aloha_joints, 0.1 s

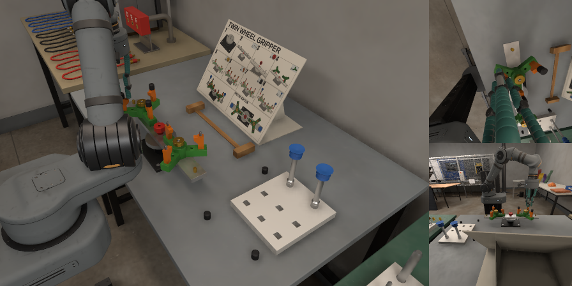R joints -4 -65 30 83 -23 80 -74, 361 387 1003, 0 0 -100, 87 50 0, 28. Torso joints 744. Base. Camera 108 -520 1523, 43 65 -63, 83 -56 0
[-0.074, -1.130, 0.517, 1.441, -0.397, 1.396, -1.287, 0.22, 0.744, 0.000, 0.000, 0.000]

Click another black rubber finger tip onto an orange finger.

[-0.083, -1.119, 0.505, 1.431, -0.407, 1.423, -1.298, 0.22, 0.744, 0.000, 0.000, 0.000]
